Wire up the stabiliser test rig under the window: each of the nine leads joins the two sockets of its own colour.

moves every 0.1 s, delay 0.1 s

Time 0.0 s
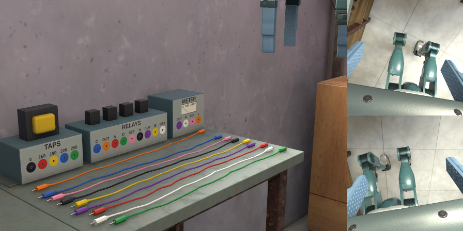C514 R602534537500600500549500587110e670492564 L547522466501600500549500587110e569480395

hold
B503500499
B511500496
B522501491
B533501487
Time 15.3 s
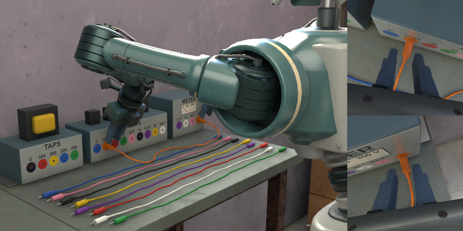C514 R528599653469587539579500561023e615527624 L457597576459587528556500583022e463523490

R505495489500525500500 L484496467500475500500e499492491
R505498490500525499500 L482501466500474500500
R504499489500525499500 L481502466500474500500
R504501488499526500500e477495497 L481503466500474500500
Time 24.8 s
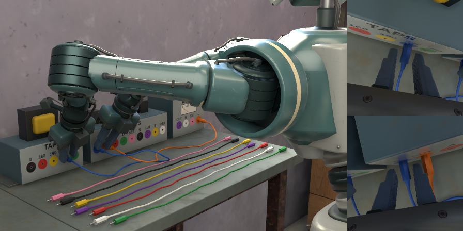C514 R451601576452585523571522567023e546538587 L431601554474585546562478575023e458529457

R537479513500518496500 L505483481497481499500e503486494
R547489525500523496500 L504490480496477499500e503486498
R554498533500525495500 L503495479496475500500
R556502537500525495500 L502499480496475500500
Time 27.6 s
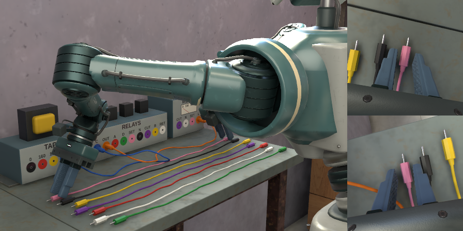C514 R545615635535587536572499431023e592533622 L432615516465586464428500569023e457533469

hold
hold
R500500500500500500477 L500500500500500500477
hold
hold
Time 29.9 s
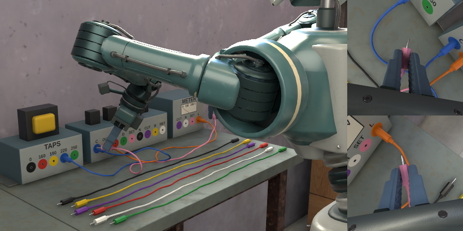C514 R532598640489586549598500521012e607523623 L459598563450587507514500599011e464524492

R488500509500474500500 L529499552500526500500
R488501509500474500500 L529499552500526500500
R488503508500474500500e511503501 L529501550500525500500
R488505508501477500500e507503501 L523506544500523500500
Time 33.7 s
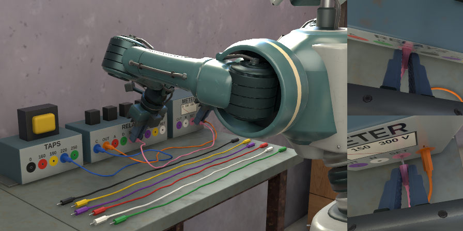C514 R521606648460584537568500574012e612529624 L472606600463586534568500573011e474532512

R503502497495500494500
R501501499495500496500
R500500499498500498500
hold
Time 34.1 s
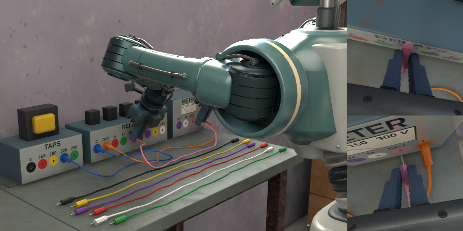C514 R522606648465588533568500573012e610529624 L472606600463586535568500573011e474532512

hold
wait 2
R501499499
hold
hold
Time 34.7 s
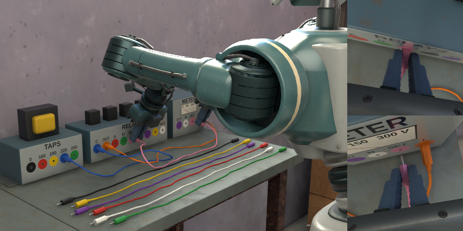C514 R522606647465588533568500573012e610529624 L472606600463586535568500573011e474532512

hold
R499500501
R497499503
R493499506
R491500507
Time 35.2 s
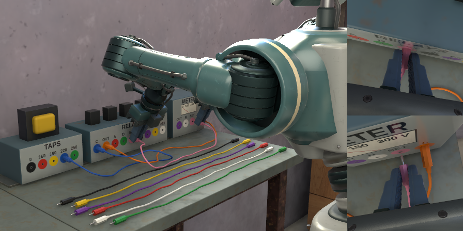C514 R521606649465588533568500573012e609529624 L472606600463586535568500573011e474532512

R494500505
hold
hold
hold
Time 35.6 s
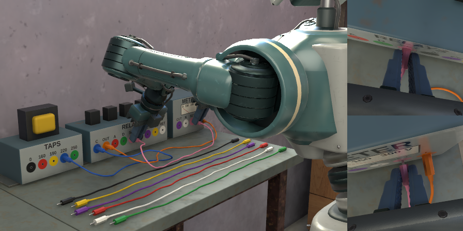C514 R520606650465588532568500573012e607529624 L472606600463586535568500573011e474532512

R493500507
R487500511
R489500510
Re494499499 L502500498
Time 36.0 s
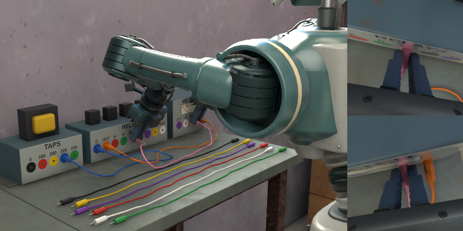C514 R518606651467589532568499573012e605530624 L472606600463586535568500573011e474533512

R492500508
hold
R493500507
R497500503
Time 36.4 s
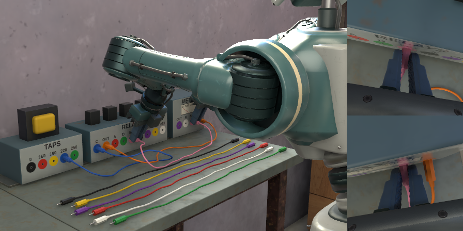C514 R518606651467589531568499573012e605529624 L472605600463586535568500573011e474533512

R501499499
R502499498
hold
hold
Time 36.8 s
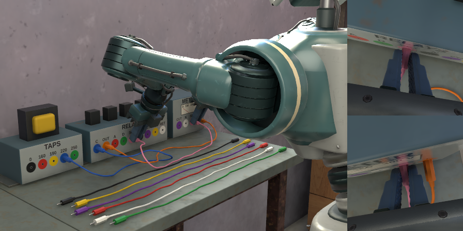C514 R518606651465588533568500573012e606529624 L472605600463586535568500573011e473532512

R501499498500500500511 L500500498499500500512
R500499499 L500500499
hold
R501498500 L501499499500499499500
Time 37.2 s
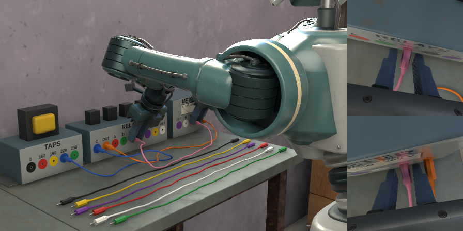C514 R518606651465588533568500573023e606529624 L472605600463586534568500573023e474532512

R505490496500504500500 L504490496500496499500
R510480492500508500500 L507479490500492500500
R513477489500514500500 L505475480500486500500
R515482488500519500500 L498479468500481500500
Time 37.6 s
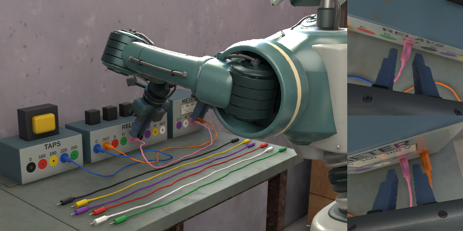C514 R522599648469588537576500565023e609525623 L474598596460587529559500581023e473527511

R516489487500523500500 L488489458500477500500
R517495487500525500500e494490497 L482497451500475500500
R516499487500526500500 L479501448500474500500
R515501486500526500500 L478502447500474500500
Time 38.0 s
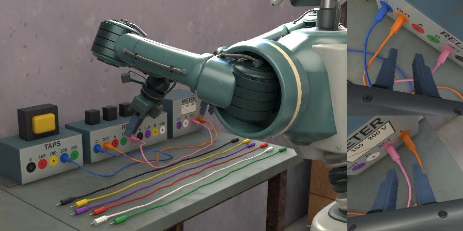C514 R529596642483587546594500534023e608521622 L467596576452586514527500596023e468523501

R516502487500526499500 L478503447500474500500e488495473
R516502487500526499500 L479503447500474500500e489495472
R516502487500526500500 L480502448500475499500e490497471
R516502486500525500500 L480502447499475499500
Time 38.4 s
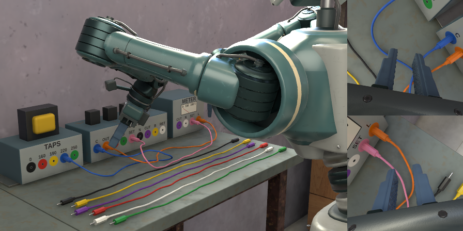C514 R537597636504587549600500492023e603520621 L457597551451587493485499599023e463521489

R516502486500525500500 L479502447499474500500
R515503486500526500500 L479502447500474500500
R515504487500526499500 L480502448500474500500
R515504487500525499500 L481503450500475500500
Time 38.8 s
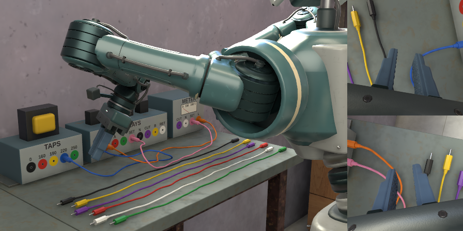C514 R542598631520587545592500460023e598521621 L449597531456587477453500588023e459523474

R513505488500523500500 L483506456499478500500
R511508490500520500500 L486508464499480500500
R507512494500515500500 L492513478500485500500
R503515498500509500500 L497516491500491500500
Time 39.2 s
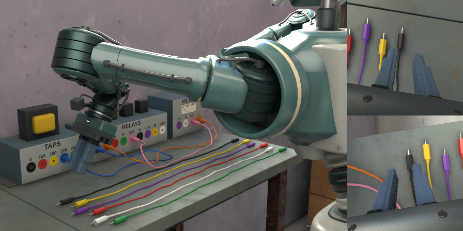C514 R547602627533587537575500434023e596523621 L443602515465587464428500570023e458526464

R501511499500504500500 L499512497500496500500
hold
R500500500500500500500
hold
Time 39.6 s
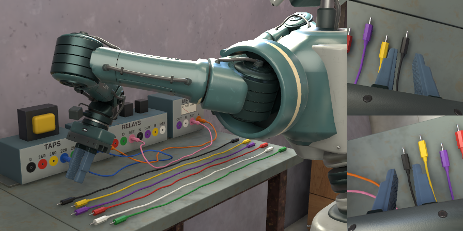C514 R547604627534587537573500432023e595525621 L442604515466587464427500568023e458527464

R501502501 L500501500
R503509502 L497509498
R505517505e500505501 L495517495e499504501
R506522508 L493522492e499507500
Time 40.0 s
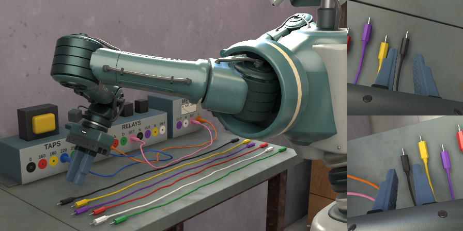C514 R549609628534587537573500432023e595526621 L441609513466587463427500568023e458528465

R506522508 L492522492e498514496
R506518506 L494518493e498516495
R503511504 L496511496e499510497
R502505502 L498504498500500500500e500505498
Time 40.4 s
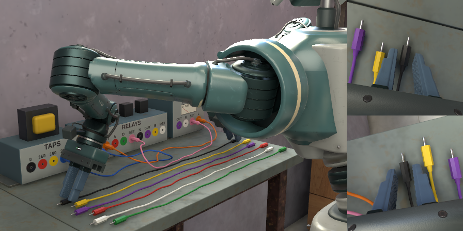C514 R551615630534587537573500432023e595530622 L439615511466587464427500568023e457533463

R501502501 L499501499e500502499
Le500500500
R500500500500500500477 L500500500500500500477
hold
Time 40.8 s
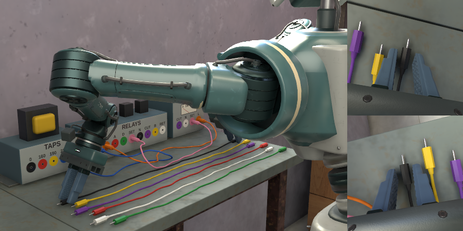C514 R551615631534587537574500432020e596530622 L438615511466587463427500568018e457534463

hold
hold
hold
hold
R498488498500496500500 L502488502500504500500
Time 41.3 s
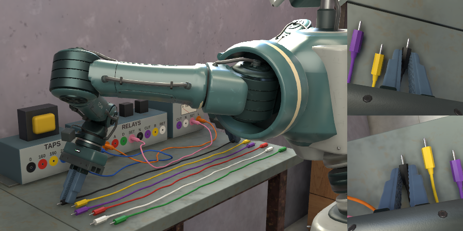C514 R551615630534587537574500432012e596530622 L438615511466587463427500568011e457534463

R495475496500491500500 L503476505500508500500
R490465493500486500500 L502468507500514500500
R483465490500481500500 L499469509500519500500
R472473486500477500500 L495477511500523500500
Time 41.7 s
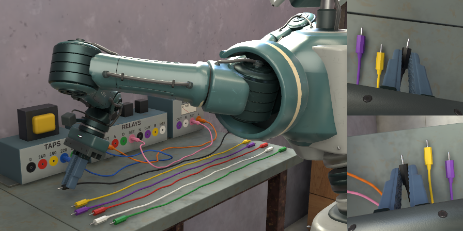C514 R545601627524587544588500452012e598523621 L439602514458587473445500584011e458529459

R464485482501475500500 L491486512499525500500
R459494481501475500500e474492491 L488492513499525500500
R457498481500475500500 L486495512500525500500
R456499481499474500500 L486497512501526500500
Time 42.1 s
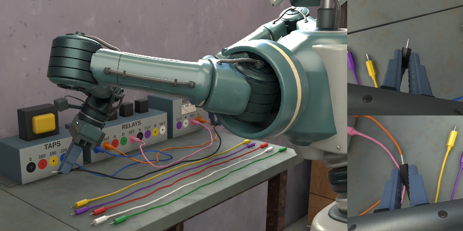C514 R530598620509586550598499483012e588520618 L434599519452587487475500597011e459527454

R456500480500474501500 L486498512500526500500
R456500480500474501500 L486499512500526500500
R456500480500474501500 L486500512500526500500
R456500480500474501500 L486500512500526501500
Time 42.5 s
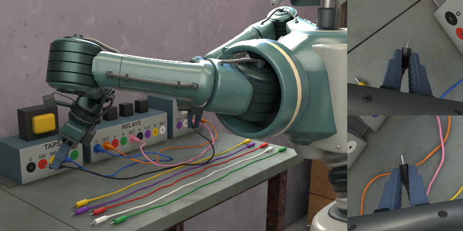C514 R510598612490587549598500522012e578521614 L428598524451587507513500599011e459528448

R457499480500474501500 L486500513500526501500
R457499481500475500500 L486501513500526500500
R458501481500475500500 L486503512500525500500
R462506484500477501500 L487506511500523500500e500502499
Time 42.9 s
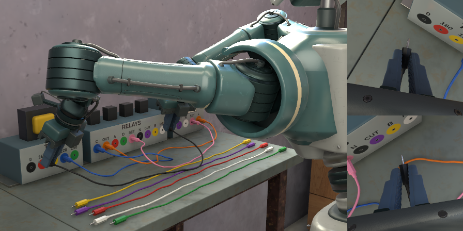C514 R492599603472587542583499556012e570523610 L422599530456587525549500587011e460530445

R468510490500480501500 L488509510500520500500e499502503
R479516497500486500500 L491513509500514500500
R489518502500492500500 L493517507500508500500
R496512503 L497512504500504500500
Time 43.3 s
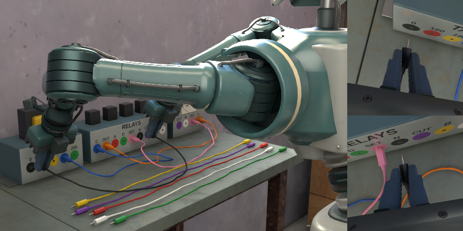C514 R482605602464587535568499573012e566529608 L418605534463587534567500574011e459531447

R499504502 L499504501
hold
hold
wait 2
R497499504 L497499503
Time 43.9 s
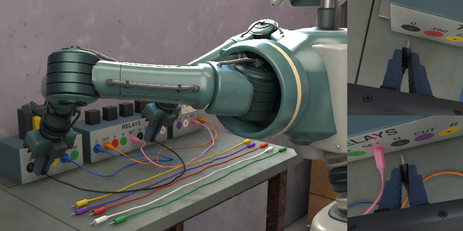C514 R482606602464586535568499573012e566529608 L418606534463587534568500573011e459532447

R494499508 L493499506
R491500510 L490499508
R491500509 L490500508
R494500505 L494500505
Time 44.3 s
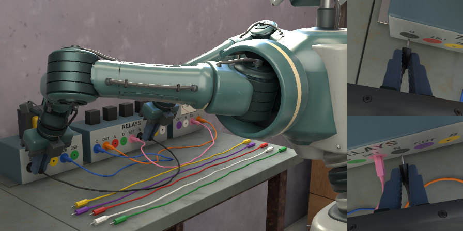C514 R479605605464587534568499573012e565531607 L415605536464587534568500573011e458532451

R497499503500500501500
L498500501500500501500
hold
R498499503 L498500502
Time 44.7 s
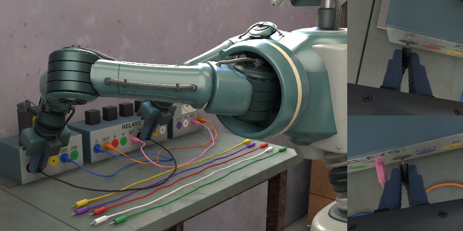C514 R478606606464587534568500573012e565531607 L414605537464587534568500573011e458532451

R492499508 L492500506
R487499513 L487499511
R489499511 L488499510
R491499509
